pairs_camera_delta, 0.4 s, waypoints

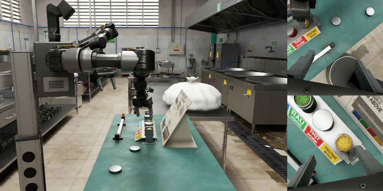R 6 120 1436, 13 90 41, 86 10 -49, 80. L -210 -44 1417, 31 93 -19, -76 12 -63, 80. Base. Camera 543, 0 -98 -19

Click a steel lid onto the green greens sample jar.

R: position x=-54 y=+53 z=-152 rotation rx=-0.2 ry=-0.1 rz=+0.4 | L: position x=+66 y=+136 z=-78 rotation rx=-6.3 ry=-2.1 rz=-5.7 | base forward=+0 left=+0 turn_left=+0.0
